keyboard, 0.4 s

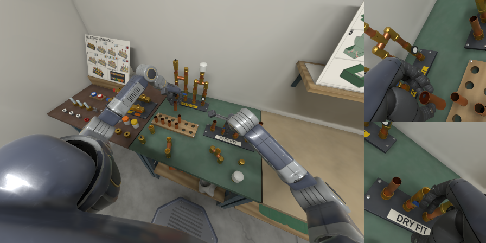R 224 503 354, -1 100 2, 43 -2 90, 41, tips 15 19 124, 24 75 125, 6 75 125, -10 40 66, -22 40 59. L -41 472 519, 0 100 0, -87 0 -50, 14, tips 15 -33 124, 24 -62 125, 6 -62 125, -10 -42 56, -22 -42 51. Base. Head 22 51. Camera 1445, 0 78 63, 100 0 0

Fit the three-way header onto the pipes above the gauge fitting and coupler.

R> a32 f40 s63 k1 e4 L> d95 r32 s32 e2 x14
